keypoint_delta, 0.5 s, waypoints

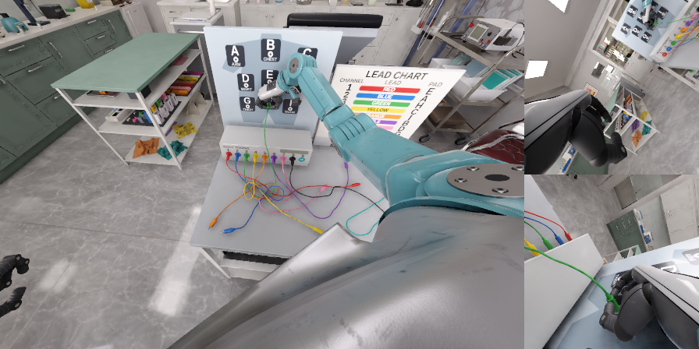R 27 403 662, 6 92 39, -99 0 16, 2, tips 18 35 105, 19 60 108, 6 45 63. L -488 416 53, -25 83 49, -3 50 -86, 13, tips 18 -27 107, 17 -67 108, 7 -43 74. Base. Head -33 52. Camera 598, 0 79 62, 100 0 0

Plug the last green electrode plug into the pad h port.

R499480486513500497491500499t500491502i499507500m500498508 L500500500501498504500502497t500500500i501500499m500500500 B500501500 E504500
